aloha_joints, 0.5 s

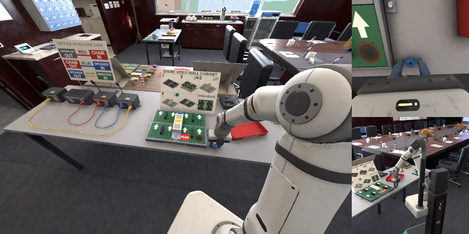R joints -31 20 126 -1 33 2, 417 209 818, 1 0 -100, 49 -87 1, 40. Torso joints 395. Base. Camera -9 196 1428, 58 39 -71, 56 -83 0
[-0.534, 0.352, 2.197, -0.016, 0.584, 0.031, 0.36, 0.395, 0.000, 0.000, 0.000]

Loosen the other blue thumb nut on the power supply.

[-0.581, 0.265, 2.062, -0.015, 0.810, 0.717, 0.30, 0.395, 0.000, 0.000, 0.000]
